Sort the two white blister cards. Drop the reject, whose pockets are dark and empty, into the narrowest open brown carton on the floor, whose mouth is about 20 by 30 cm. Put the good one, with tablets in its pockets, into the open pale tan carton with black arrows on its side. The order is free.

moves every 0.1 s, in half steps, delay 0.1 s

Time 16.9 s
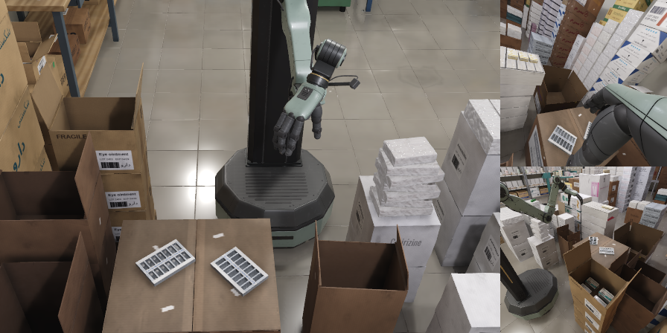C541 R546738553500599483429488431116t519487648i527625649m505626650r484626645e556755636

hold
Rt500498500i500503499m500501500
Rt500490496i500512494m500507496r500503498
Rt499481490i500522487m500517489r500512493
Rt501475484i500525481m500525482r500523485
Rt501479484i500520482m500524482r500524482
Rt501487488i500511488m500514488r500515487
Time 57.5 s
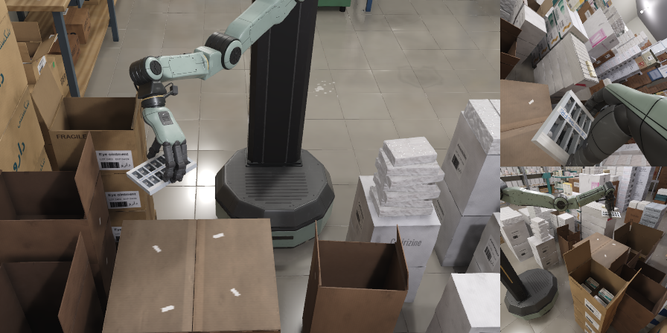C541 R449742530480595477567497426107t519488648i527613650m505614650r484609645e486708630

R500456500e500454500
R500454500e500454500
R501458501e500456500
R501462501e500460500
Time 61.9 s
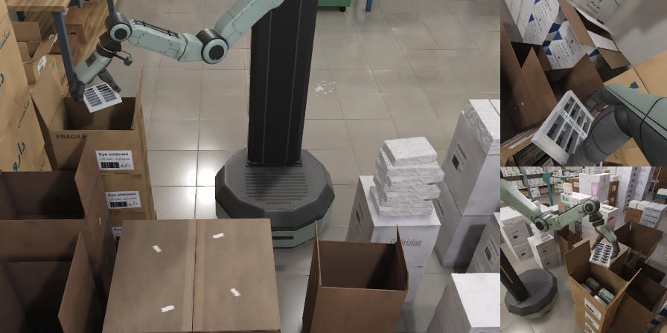C541 R380754633504597523410514458107t520488648i527613650m505614650r484609645e474727673

R495518551488528478500
R499518550487526479500
R503518551487526479500
R507518547487526479500
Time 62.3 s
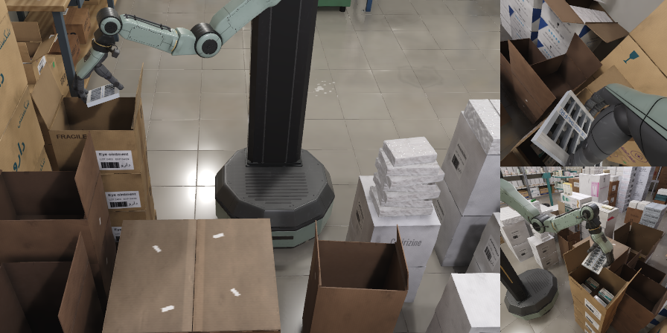C541 R380758644524597510406526476107t520488648i527613650m505614650r484609645e469725679

R509516540488522481500
R510514532492516485500
R507510520495512491500
R505504509
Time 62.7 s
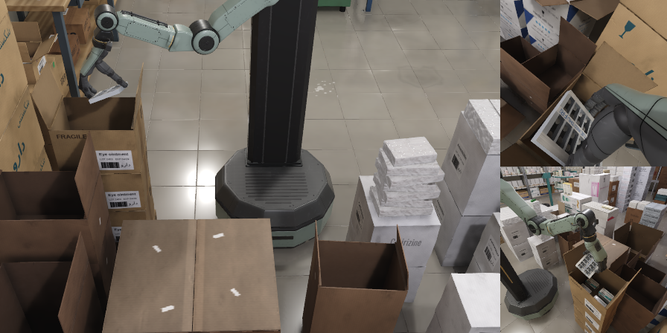C541 R383762652537593498408536488107t520488648i527613650m505614650r484609645e467725685

R501500504
R500500500500500500500
R500500500
hold
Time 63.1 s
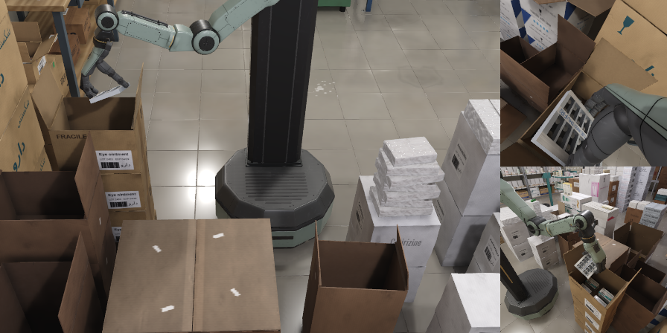C541 R383762652537593497408537489107t520488648i527613650m505614650r484609645e467726686

hold
hold
hold
R497512500
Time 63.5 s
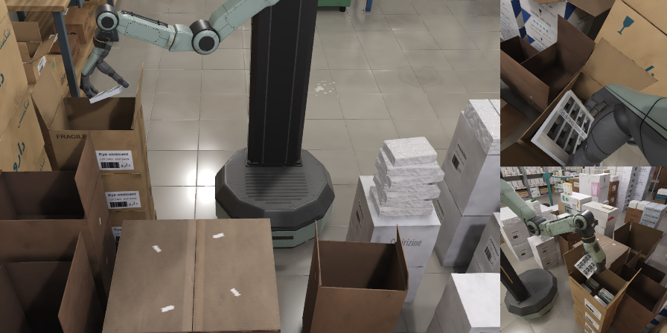C541 R383762652537593497408537489107t520488648i527613650m505614650r484609645e467726686

R493526498
R489550499499500501500
R484568501
R486578502
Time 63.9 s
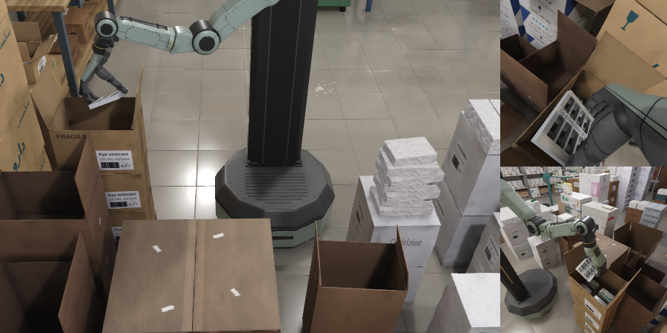C541 R381770652537593496408537489107t520488648i527613650m505614650r484609645e467726686

R489578502
R489578502500502503500
R489576502
R489576502
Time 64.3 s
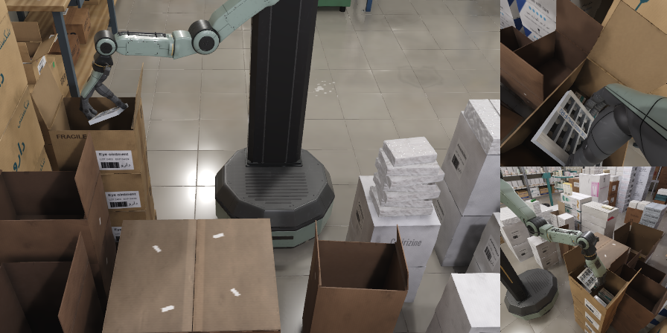C541 R378788653537593496408537489107t520488648i527613650m505614650r484609645e467726687

R487574504
R490562504
R491550502
R493536501
